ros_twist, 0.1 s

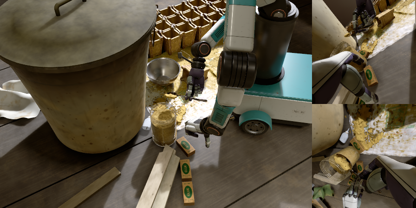R 303 198 191, 2 99 -11, 4 -12 -99, 0, tips 15 41 121, 24 53 121, 6 55 122, -8 29 64, -17 31 56. L 240 346 118, 0 0 -100, -76 65 0, 93, tips 15 10 122, 24 -103 119, 7 -105 122, -9 -31 78, -18 -32 70. Camera 183 1193 1204, 18 -67 -72, -98 -22 -4

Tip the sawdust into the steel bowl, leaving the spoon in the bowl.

right_twist: {linear: {x: 0.014, y: 0.150, z: 0.091}, angular: {x: 0.01, y: 0.50, z: 0.08}}
right_gripper: {position: 0.000}
right_thumb: {thumb_x: 0.000, thumb_y: 0.000, thumb_z: 0.000}
right_index: {index_x: 0.000, index_y: 0.000, index_z: 0.000}
right_middle: {middle_x: 0.000, middle_y: 0.000, middle_z: 0.000}
right_ring: {ring_x: 0.000, ring_y: 0.000, ring_z: 0.000}
right_little: {little_x: 0.000, little_y: 0.000, little_z: 0.000}
left_twist: {linear: {x: 0.000, y: 0.000, z: 0.000}, angular: {x: 0.00, y: 0.00, z: 0.00}}
left_gripper: {position: 0.093}
left_thumb: {thumb_x: 0.000, thumb_y: 0.000, thumb_z: 0.000}
left_index: {index_x: 0.000, index_y: 0.000, index_z: 0.000}
left_middle: {middle_x: 0.000, middle_y: 0.000, middle_z: 0.000}
left_ring: {ring_x: 0.000, ring_y: 0.000, ring_z: 0.000}
left_little: {little_x: 0.000, little_y: 0.000, little_z: 0.000}
